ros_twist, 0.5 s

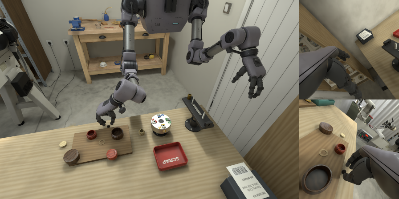R 501 -448 36, 0 0 -100, -23 -97 0, 21, tips 15 29 124, 22 65 125, 5 66 125, -11 40 66, -27 38 60. L 618 176 218, 0 0 -100, -100 0 0, 96, tips 15 12 123, 26 -105 124, 5 -106 125, -11 -40 66, -27 -38 60. Base. Camera 1016 -390 600, -73 22 -65, 28 96 2

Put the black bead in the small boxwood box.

right_twist: {linear: {x: 0.000, y: 0.001, z: -0.043}, angular: {x: 0.00, y: 0.00, z: 0.00}}
right_gripper: {position: 0.021}
right_thumb: {thumb_x: 0.000, thumb_y: 0.000, thumb_z: 0.000}
right_index: {index_x: 0.000, index_y: 0.000, index_z: 0.000}
right_middle: {middle_x: 0.000, middle_y: 0.000, middle_z: 0.000}
right_ring: {ring_x: 0.000, ring_y: 0.000, ring_z: 0.000}
right_little: {little_x: 0.000, little_y: 0.000, little_z: 0.000}
left_twist: {linear: {x: 0.000, y: 0.000, z: 0.000}, angular: {x: 0.00, y: 0.00, z: 0.00}}
left_gripper: {position: 0.096}
left_thumb: {thumb_x: 0.000, thumb_y: 0.000, thumb_z: 0.000}
left_index: {index_x: 0.000, index_y: 0.000, index_z: 0.000}
left_middle: {middle_x: 0.000, middle_y: 0.000, middle_z: 0.000}
left_ring: {ring_x: 0.000, ring_y: 0.000, ring_z: 0.000}
left_little: {little_x: 0.000, little_y: 0.000, little_z: 0.000}
cmd_vel: {linear: {x: 0.000, y: 0.000}, angular: {z: 0.000}}
